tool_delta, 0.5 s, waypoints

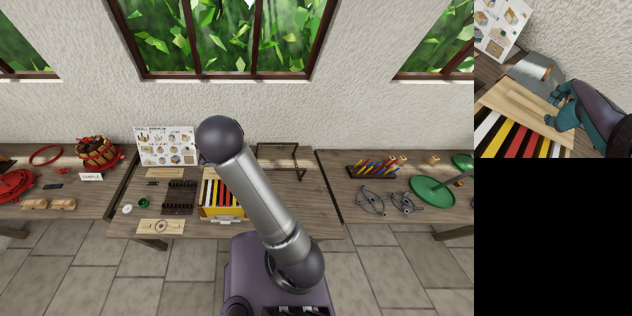R -65 744 515, 1 100 1, 1 -1 100, 25, tips 15 27 124, 24 67 125, 7 66 125, -10 39 65, -21 40 58. Base. Head 0 52. Camera 1760, 0 79 61, 100 0 0

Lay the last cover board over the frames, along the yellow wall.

R500500501500500500499t500500500i500499500m500500500r500500500l500500500 B497547500
